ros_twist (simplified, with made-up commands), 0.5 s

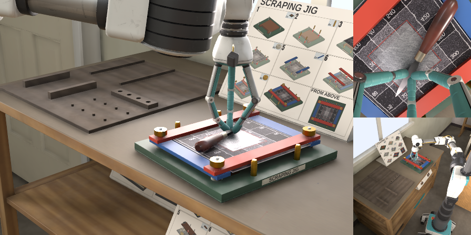R 493 -488 52, -3 0 -100, 7 100 -1, 3, tips 0 -14 198, 3 2 199, -5 2 199. Base. Camera -529 -984 508, 79 49 -36, 52 -85 0

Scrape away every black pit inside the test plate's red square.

twist: {linear: {x: -0.025, y: -0.097, z: 0.000}, angular: {x: 0.00, y: -0.01, z: -0.85}}
gripper: {position: 0.000}
thumb: {thumb_x: 0.000, thumb_y: 0.000, thumb_z: 0.000}
index: {index_x: 0.000, index_y: 0.000, index_z: 0.000}
middle: {middle_x: 0.000, middle_y: 0.000, middle_z: 0.000}
cmd_vel: {linear: {x: 0.001, y: 0.000}, angular: {z: 0.002}}
